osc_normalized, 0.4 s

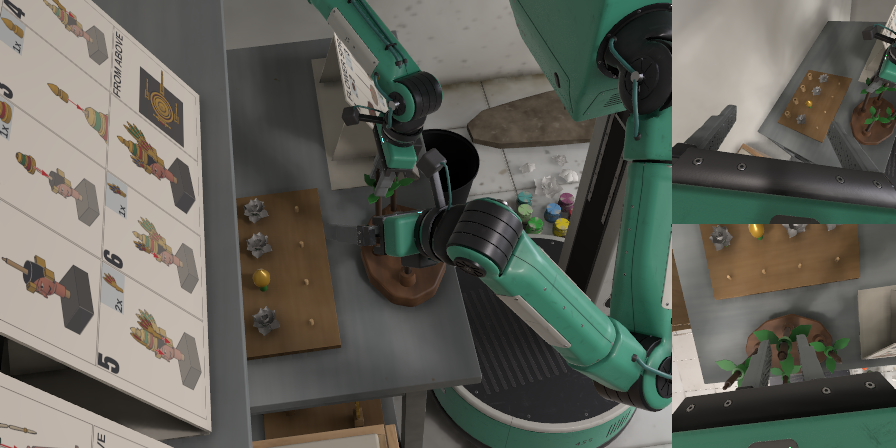R 428 14 244, 29 -3 -96, -11 -99 0, 31. L 532 309 522, 48 -69 -55, -86 -25 -43, 110. Camera 728 1007 1467, -13 -60 -79, -96 27 -5

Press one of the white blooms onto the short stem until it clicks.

[-0.004, -0.008, 0.193, -0.001, -0.005, -0.007, 0.44, 0.000, 0.000, 0.000, 0.000, 0.000, 0.000, -1.00]
